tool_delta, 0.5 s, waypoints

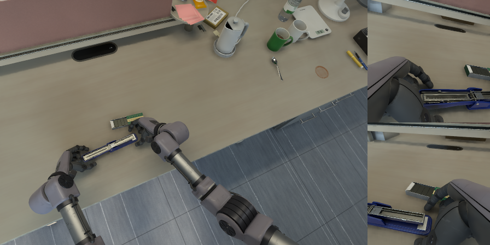R -47 916 313, -48 84 -27, -38 8 92, 33, tips 15 14 125, 23 79 126, 5 44 73, -11 40 65, -27 38 58. L -209 914 219, 62 71 35, 60 -13 -79, 32, tips 15 -14 124, 23 -79 125, 5 -43 73, -11 -40 65, -27 -37 58. Base. Camera 929, 15 91 38, 99 -16 0

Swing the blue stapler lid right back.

R510498471500500500501t500500500i500499500m500500500r500500501l500500500 L516503473500500500501t500500500i500500500m500500501r500500501l500500501 B500500500
